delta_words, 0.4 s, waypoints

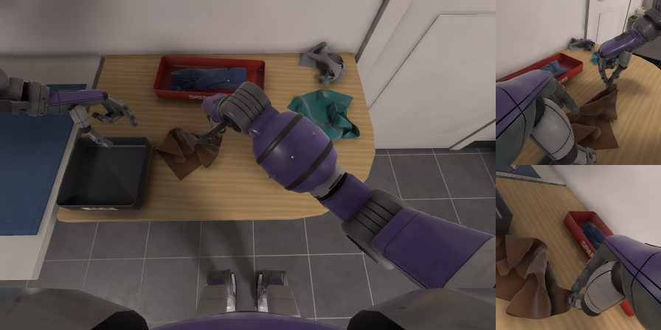R -78 533 336, -4 100 -1, -51 -1 86, 0, tips 15 39 124, 17 53 124, 6 45 63, -10 43 56. L -291 472 292, 45 82 -36, -62 0 -78, 36, tips 15 -11 124, 15 -82 125, 6 -43 74, -10 -40 66. Base. Head 0 66. Camera 639, 0 91 41, 100 0 0

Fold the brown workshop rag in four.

R right 20 up 49 away 3 tipnear 2 cw 2 tipleft 3t501514495i503487495m500500500r500500501 L down 1 tipaway 0 close 1t500499500i500500500m500500500r500500500 B500500500 E500499
